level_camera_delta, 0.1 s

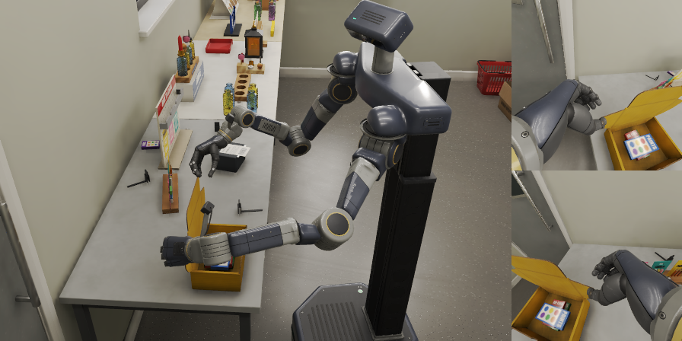R -179 935 1418, -6 71 -70, -100 1 10, 26, tips 15 26 125, 21 67 126, 4 68 125, -12 67 122, -28 70 109. L -206 933 1051, 3 71 70, 100 0 -5, 26, tips 15 -26 125, 21 -67 125, 4 -67 125, -12 -68 122, -27 -70 109. Base. Camera 1172, 0 55 84, 100 1 0

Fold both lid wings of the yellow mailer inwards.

R500503497500500500499t500500499i500500500m500499501r500500500l500500500 L500503503500500500501t500500500i500501500m500501500r500500500l500500500 B500500500
